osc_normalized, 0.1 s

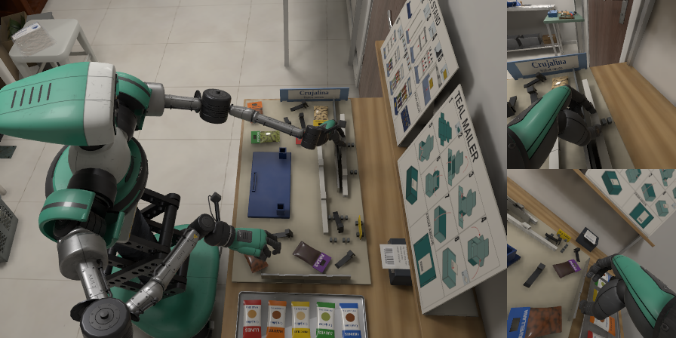R 488 -169 944, 26 0 -96, 96 1 26, 45, tips 15 17 124, 24 76 126, 6 76 126, -10 40 66, -22 39 60. L 742 306 849, 58 3 -82, 6 -100 0, 10, tips 16 -29 124, 19 -64 126, 7 -44 70, -10 -40 62, -21 -39 56. Base. Camera 575 -680 2079, -10 57 -82, 100 6 -7

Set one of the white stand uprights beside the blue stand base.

[0.000, 0.000, 0.000, 0.000, 0.000, 0.000, 0.06, 0.000, 0.000, 0.000, 0.000, 0.000, 0.000, 0.000, 0.000, 0.000, 0.000, 0.000, 0.000, 0.000, 0.000, 0.000, -0.003, -0.002, 0.095, -0.001, 0.001, -0.006, 1.00, -0.001, 0.024, 0.014, -0.004, -0.023, 0.013, 0.000, 0.000, -0.011, 0.000, 0.001, -0.008, 0.000, 0.000, 0.000, 0.000, 0.000, 0.000]
